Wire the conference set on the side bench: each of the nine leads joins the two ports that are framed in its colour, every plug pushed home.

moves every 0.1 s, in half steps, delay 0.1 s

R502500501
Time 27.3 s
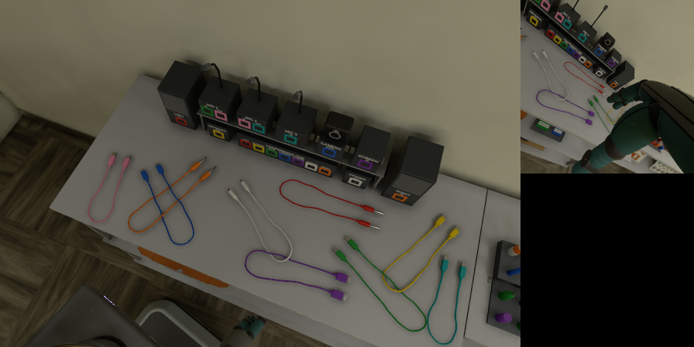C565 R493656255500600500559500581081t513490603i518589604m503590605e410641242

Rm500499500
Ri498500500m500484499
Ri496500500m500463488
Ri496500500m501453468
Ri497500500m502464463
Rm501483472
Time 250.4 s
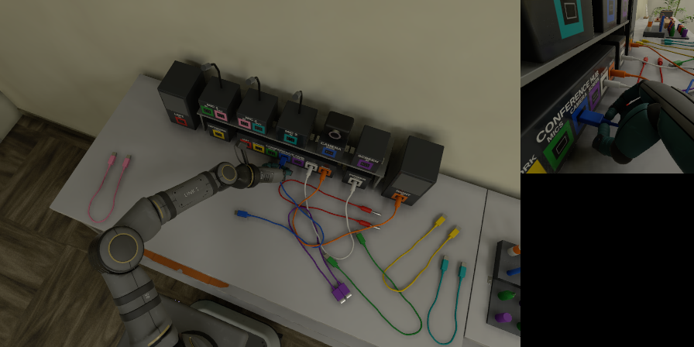C565 R516742375528570565592500461000t514531590i515550590m505538553e432679299

Rt502509496i502491497
R506502518t501503499i501497500
R506502511t500499500i500500501
R504500502t500499500i499502501
R502498496t500498500i499503501
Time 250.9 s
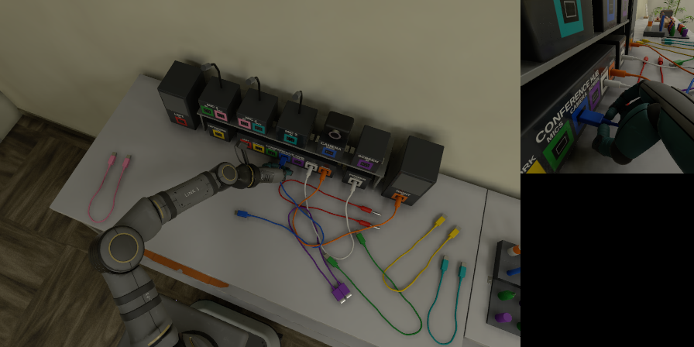C565 R516742375527570566592500461001t514530590i516550589m505538553e432679299

R501498492
hold
R501498494t500498500i500501501m500499503
R499496496t500496500i499502501m500499506
R498494494t500492500i499506501m500499506
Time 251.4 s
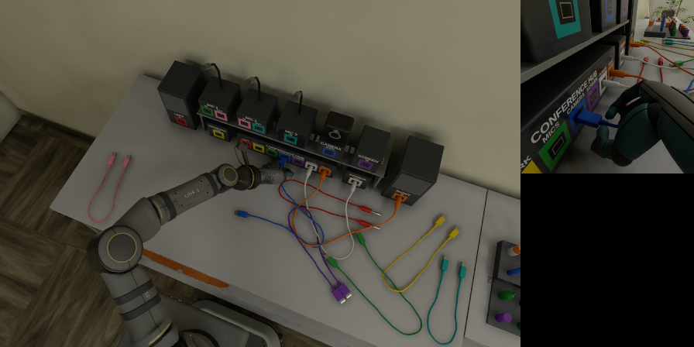C565 R516742374527570566593500462005t514527590i515553590m505537555e431678298

R498488491t500496500i499502501m500500505
R495478484t500493501i499507501m500500504
R491468474t500495500
R484460455
R477456440
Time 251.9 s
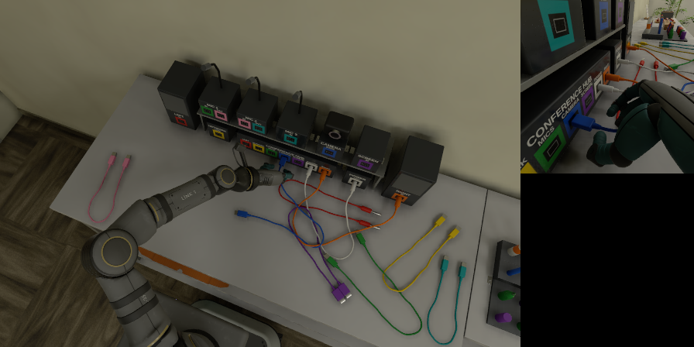C565 R515737371527570566593500462017t514519590i514561592m505536562e429673294

R477462440t500499500
R483472453e482468456
R493486473
R499494488
hold
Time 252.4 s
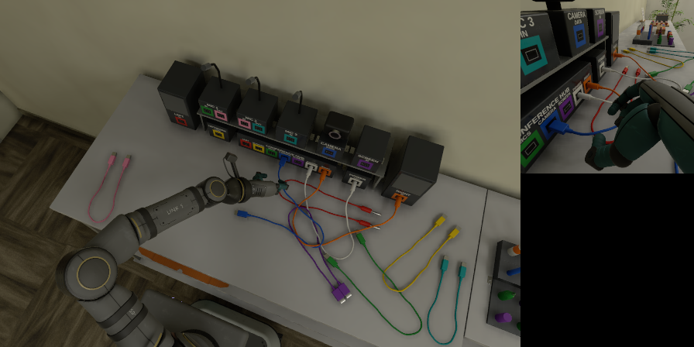C565 R511731360527570566593500462019t514517590i514562592m505536562e425667285

hold
R500500497500492500500
R500502490500480500500
R498502481500462500500
R499504476500446500500
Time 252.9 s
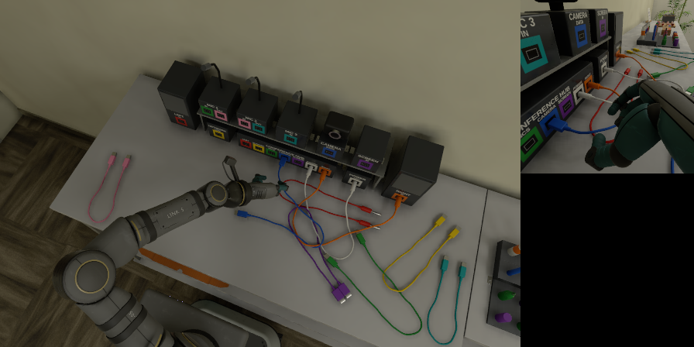C565 R510731359519570568596500473019t514517590i514562592m505536562e426664283

R497506470500434500500
R498508467500428500500
R495508466500426500500e589440476
R495506466500426500500e598450482
R493506468500426500500e596464491
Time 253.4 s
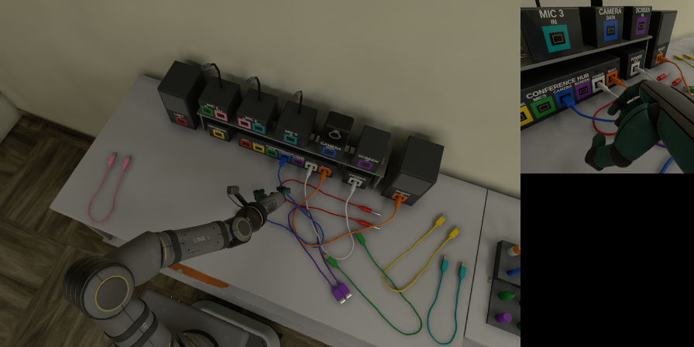C565 R508733352482571568597499526019t514517590i514562592m505536562e442652278

R493504468501426502500e586480506
R495504469501424502500
R495506469498424501500
R496510468498426501500
R496512468498426501500e550546567
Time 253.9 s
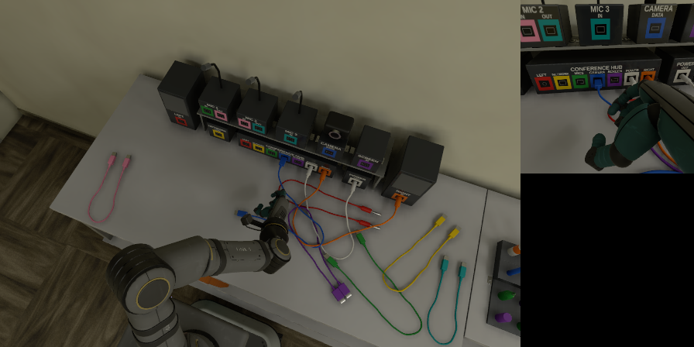C565 R505734344448571547566499575019t514517590i514562592m505536562e457652283

R496512468498426501500e546560575
R495514469498426501500e540572577
R494514472500428503500e542568563
R494512475500432503500
R494508479501446502500
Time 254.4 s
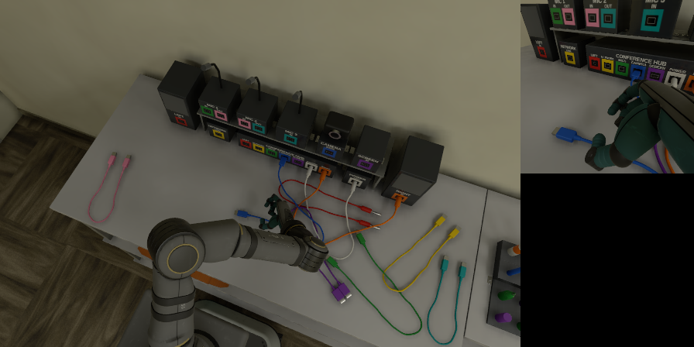C565 R503737336430571511516500599019t514517590i514562592m505536562e467665298

R496504485500464500500
R497502492500480500500
hold
hold
hold
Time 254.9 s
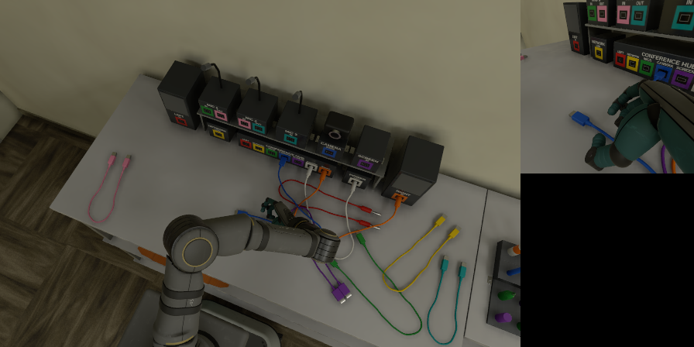C565 R502738334429571499499500600019t514517590i514562592m505536562e470668300

R491504504500506500500t500502500i500497500
R478510511500512500500i500497499
R460518520500522500500i500498500
R446524528500530500500t500502500i500497499
R445530526500530500500t500506499i501494498m500500498
R451532521500526500500t500501500i500499500m500501500
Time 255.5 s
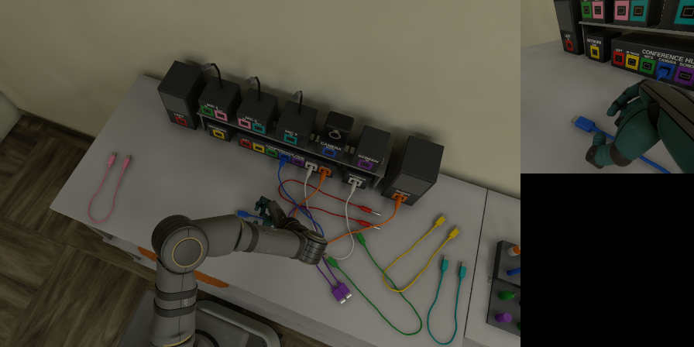C565 R495741338430571509513500599015t514520590i514558591m505536562e462665298

R471532511500516500500i500502501m500500501
R486530505m500500501e487516512
R497522502e493524518
R501514502e492522516
Re494514509
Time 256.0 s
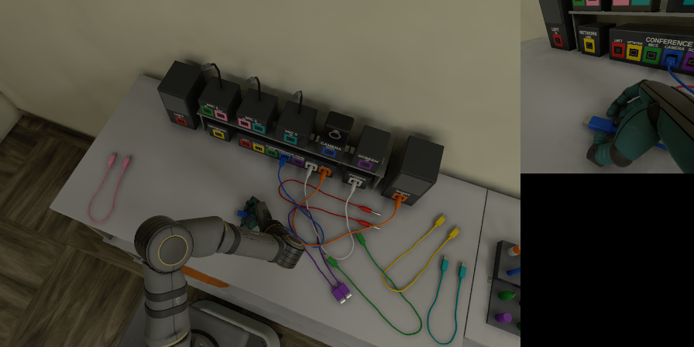C565 R490748340431571516522500598014t514520590i514559592m505536562e458668300

hold
Rm500500501
hold
Rt500505500i500495500
hold
Rt501504500i501495500
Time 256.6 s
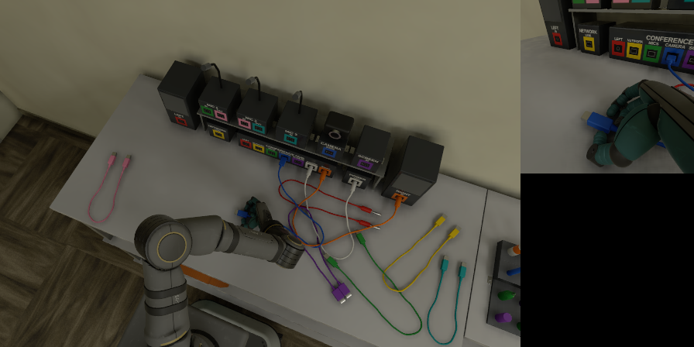C565 R490748340431571516522500598012t514522590i514556592m505536562e457669300

Ri501495500
Rt501501500i501495500
Rt500502500i500495500
Rt500499500i500499499
Rt500503498i501496497m500500499
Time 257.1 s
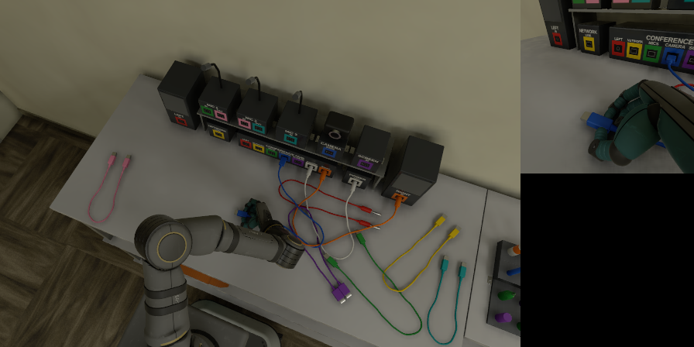C565 R490748340431571516522500598006t515525591i515551592m505536562e457669300

Rt500507496i501493495m500500497
Ri501493497
R500500500t501506498i501494498m500500497
Rm500500497
Rt501504499i501495498
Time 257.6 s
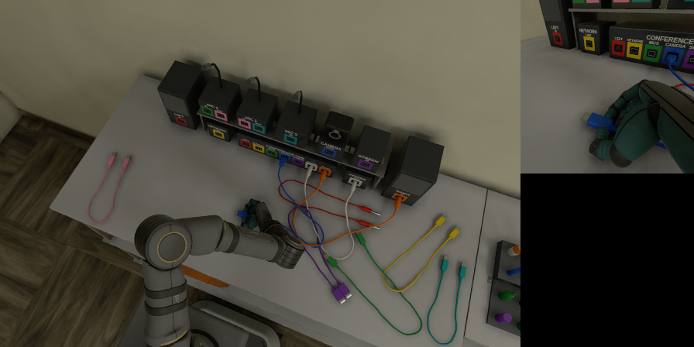C565 R490748340431571516522500598005t515526590i515550592m505537558e457669301

Rt500503499i500496498m500500497
hold
Rm500500498
R500492500t500506498i501494497m500501498
R500478500t500507497i501493496
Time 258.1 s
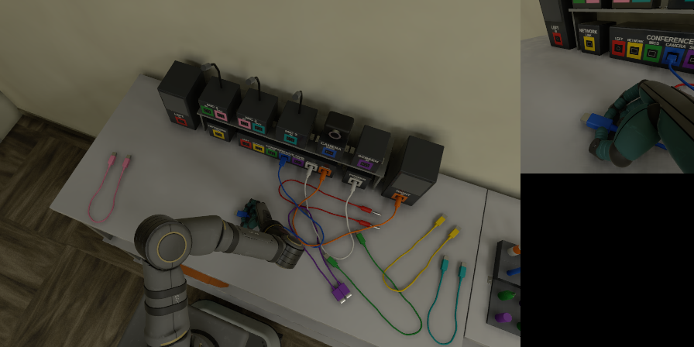C565 R490748340431571516522500598005t515525590i515550592m505537555e457668300

R502460499t501508497i502492496
R502448499m500500499
R503452500
R500470500
hold
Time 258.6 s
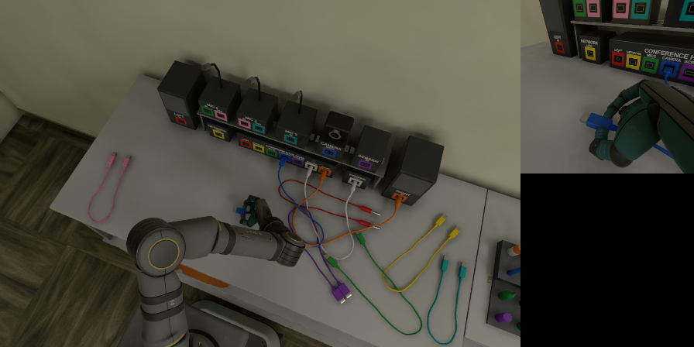C565 R490739340431571516522500597005t515526590i516550592m505537553e455663296

hold
hold
hold
B499493500
B498478500
B497463500
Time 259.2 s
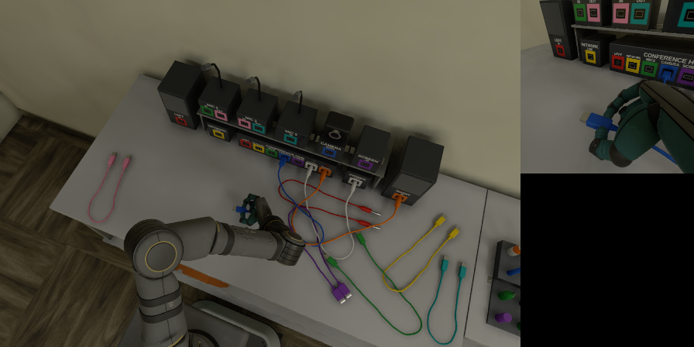C565 R490739340431571516522500598005t515526590i516550592m505537553e458663294

B497456500
B497460500
B498473500
hold
hold
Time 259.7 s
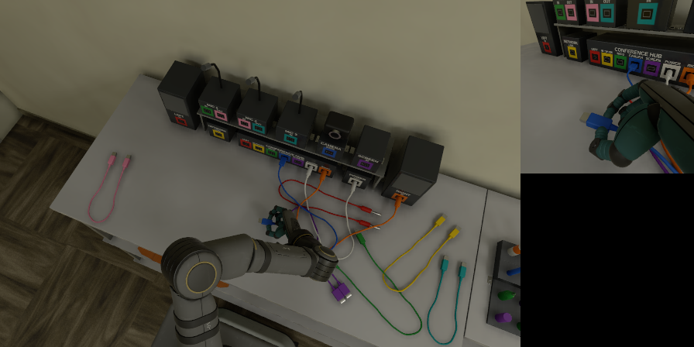C565 R508739331431571516522500598005t515526590i516550592m505537553e473663287

hold
hold
hold
hold
hold
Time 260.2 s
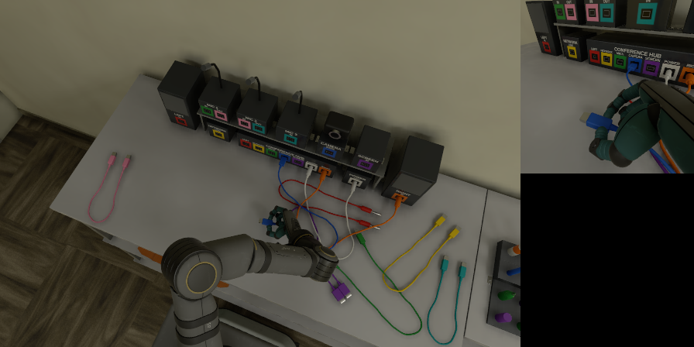C565 R507739331431571516522500598005t515526590i516550592m505537553e473663287

Re513484488
Re533466471
Re547454455
Re553454451
Rt501509496i500491495e552460449
Re547468453
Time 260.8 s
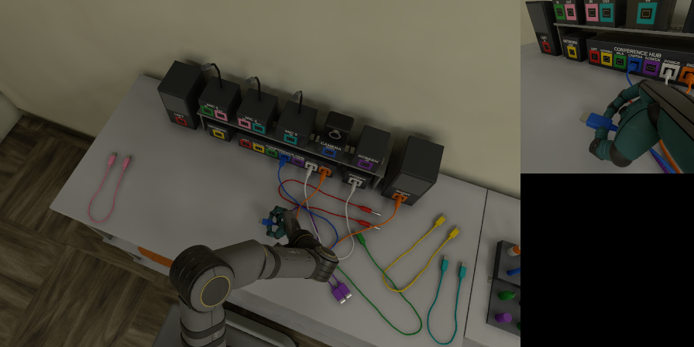C565 R507739331431571516522500597005t515526590i516550592m505537553e482655279

R503492500500506500500t501510496i501490495
R506480501499514498500t501508496i502492496
R510460503499530498500e472466449
R514438505499548496500e459454418
R519424508500562497500t501508497i501492496e475444372
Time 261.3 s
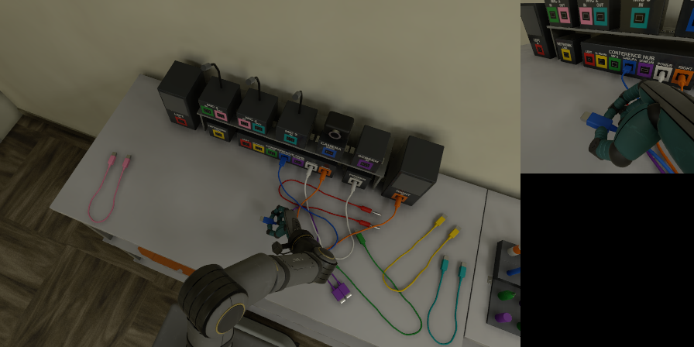C565 R509734332434572523534500594005t515526590i516550592m505537553e481648267

R524420509499570498500t501509496i501491495
R537428513498572501500t501511495i501489494
R552438519499574498500t501513494i502487493
R557448523499568498500t501515493i503486492
R554456522498562497500t502516492i504485491
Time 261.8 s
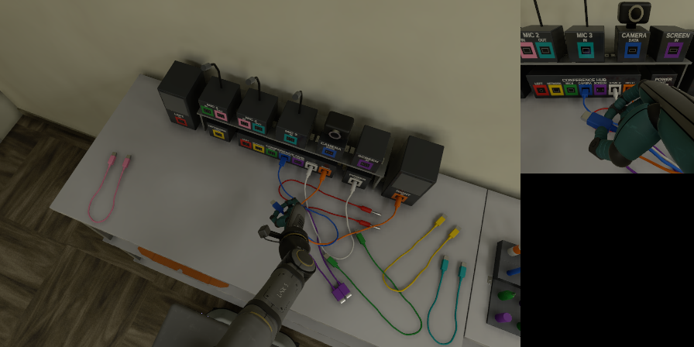C565 R517718336456572554577500563005t515526590i515550592m505537553e488641236

R548462521496554498500t502517491i503484490
R539476519494544499500t501514493i503486492
R529480519497534500500t500510496i502490495m500501499
R524482519502530499500t500508497i501492496
R522482519503528498500
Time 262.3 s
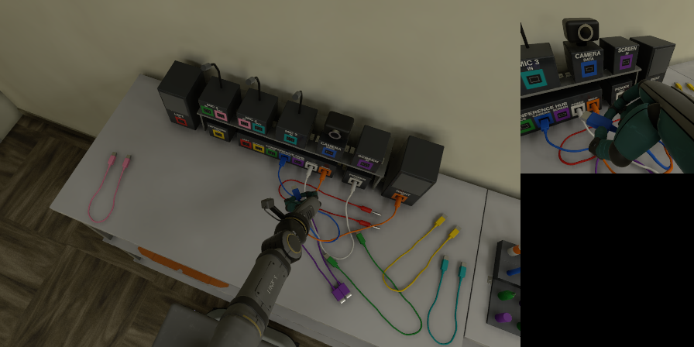C565 R526712341478574563595501532005t515526591i515550592m505538552e483641239

R522482519500526497500t501508496
R521484522499528498500
R532482536497542500500
R542482553497558500500e468512591
R549482566497568500500e446526622
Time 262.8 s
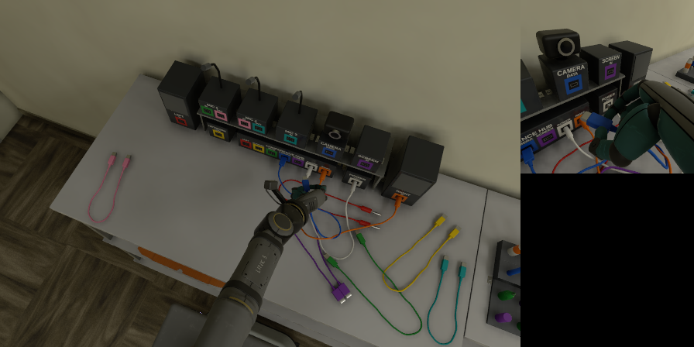C565 R533708346496575567600500506006t515526590i515550592m505538552e481641249

R547484570499566498500t500510495i502490494m500500501e433544635
R540498560499554498500t501512494i503489493e442554623
R531514549500540500500t501513493i503487492e458556601
R521532534500522500500t501515493i501486491e471548574
R514540522t502516492i499485490e477538552
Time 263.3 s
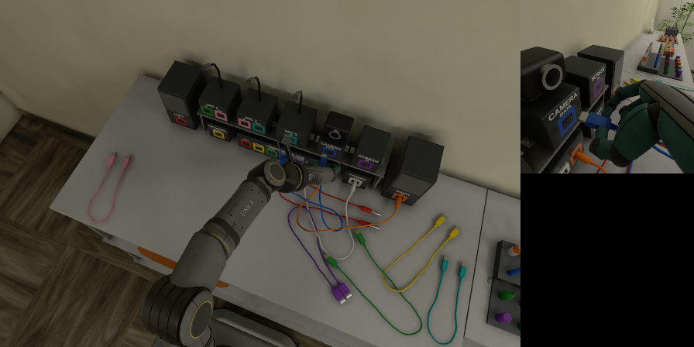C565 R542708359523576561593500464005t515526590i518550592m505538553e470652274

R508536511t503517491i502483489e482526533
R505524506t502513494i501487492m500500499e487518520
R502514503t502508496i501491495
Ri501492495
hold
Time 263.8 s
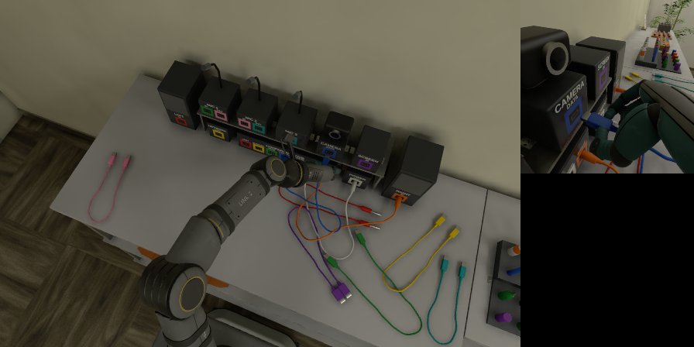C565 R544714362525576561593500462006t515526590i515550592m505538552e467656278

Rt501508497
hold
hold
hold
hold
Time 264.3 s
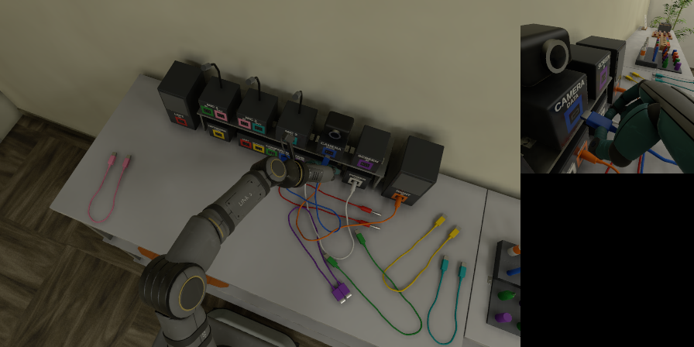C565 R544714362525576561593500463006t516525591i515550592m505538552e467656278

hold
R502498503494500502500
R504498505485500504500
R505500506481500504500
R504502505481498504500e509510516
hold
R503500500494500502500
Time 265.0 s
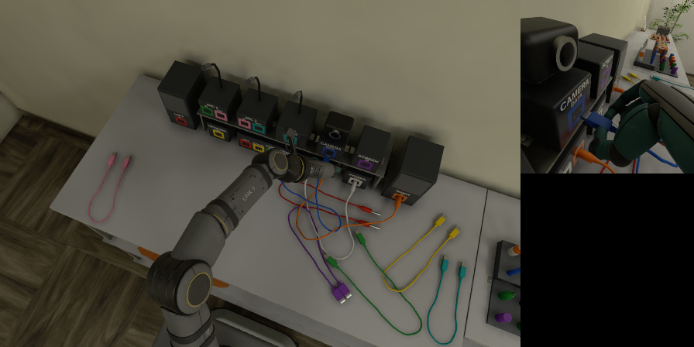C565 R544714363522582552593498463006t516525591i515550592m505538552e469657281

R502498499498500501500
hold
hold
hold
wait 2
R501498502495500504500
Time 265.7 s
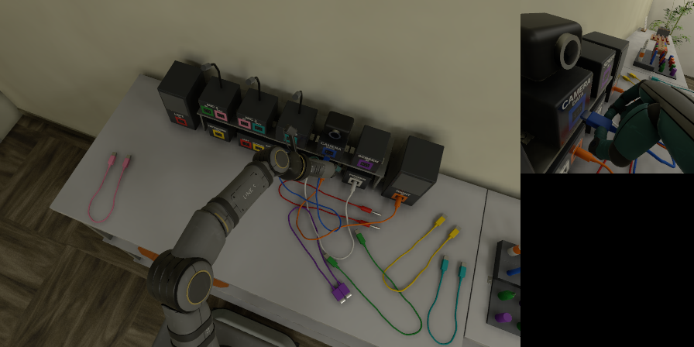C565 R544714363522583551593498463006t516525591i515550592m505538552e470657281

R501498502491502504500
R504498505e502512513
R505500506t500508496e495514514
R504500509e494514512
R505500506e496510511
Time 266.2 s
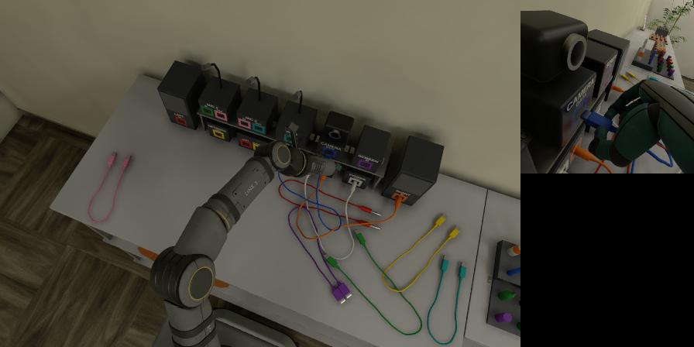C565 R544714364521586547593498463006t515525590i515550592m505538552e470660283

R503498508e497510510
R505498506e496508508
Re498506507
Rt500510496i502490495m500500501
Rt501512495i503489494
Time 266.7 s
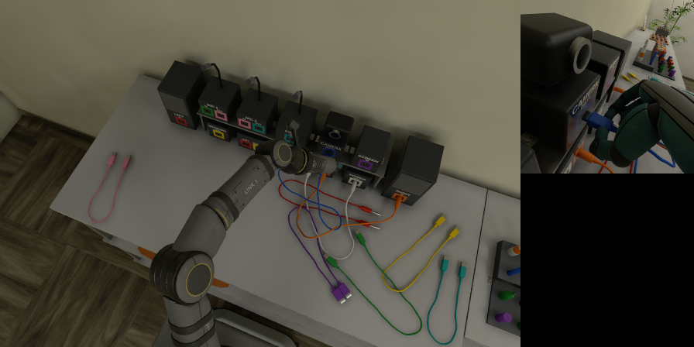C565 R545714365521586547593498463006t515526590i515550592m505538552e469661285

Rt501513494i503487493
Rt501515493i501486491
Rt502515492i499484490
hold
Rt503516491i503483489
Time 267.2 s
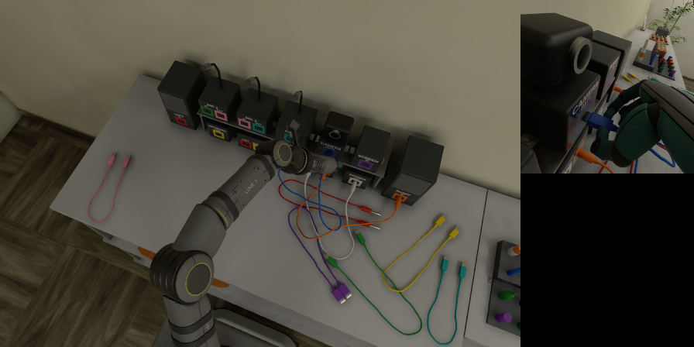C565 R545714365521586547593498462005t514526590i516550592m505538553e469661285

hold
hold
R500500500502510503500
R498500501508520507500e491520514
R500500503509520506500
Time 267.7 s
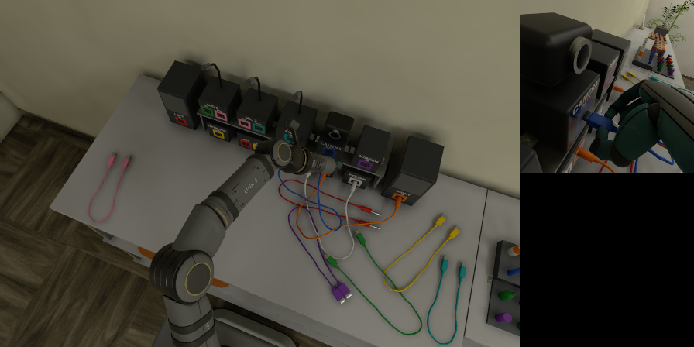C565 R545714365522585548591500458005t514526591i515550592m505538553e469662286

R500502507505512504500
R503500508
R506500508
R506500511e497512510
R507500512e496514511
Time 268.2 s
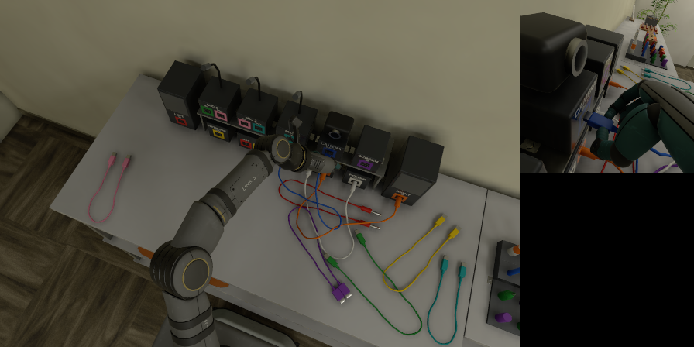C565 R545714365523584548588503453005t513526590i515550592m505538553e468665288

hold
hold
hold
R502500503
R501500502t503512494i503487492
Rt501504499i501495498
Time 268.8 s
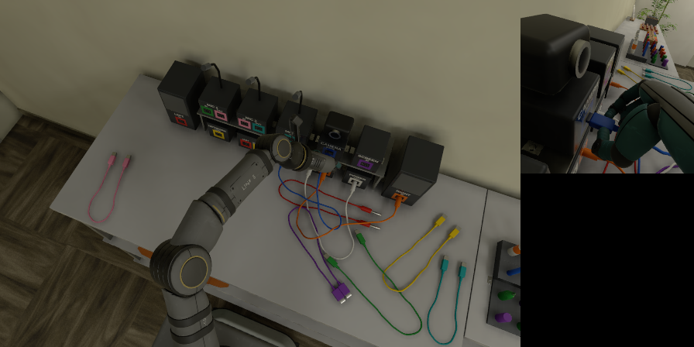C565 R545714366523584548588503453005t513527590i515550592m505538553e467666288

Rt500499500i500501500
hold
R501500502t500498500i500502500
Rt500497500i500502500
R502500499t500494500i499506499m500499501
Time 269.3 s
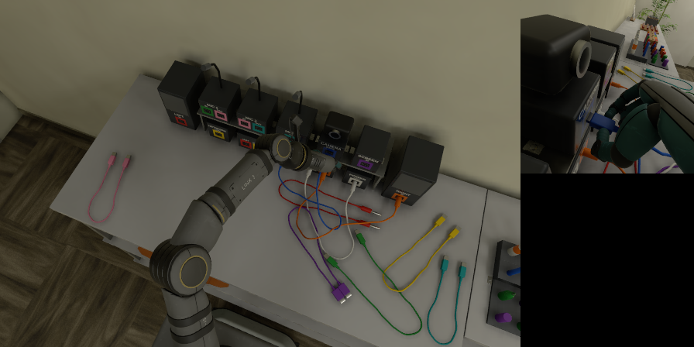C565 R545714366523584549588503453008t512525590i515552593m505538553e467666288

Rt501496500m500499504
Rt501499500i499503499m500500505
Ri500501500m500500505
Rt501502500m500500505
Rm500499504
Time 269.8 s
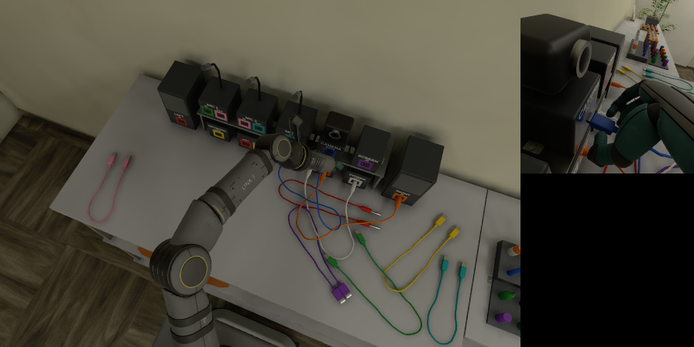C565 R545714366523584548588503453014t513521590i514557592m505538558e467666288

Rm500499503
hold
hold
R500500493506496495500
R496502488514492492500
R494502485519490488500
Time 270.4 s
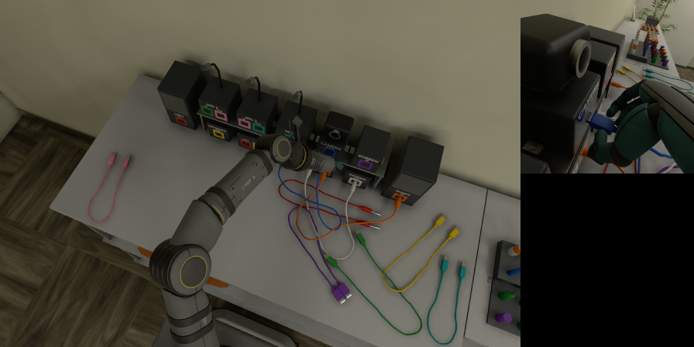C565 R545714366524583550589502454012t514522590i514557592m505536562e465664287

R495502484520490487500
R495500484520490487500
R495500484519490488500
R496500488
R500500493506498495500
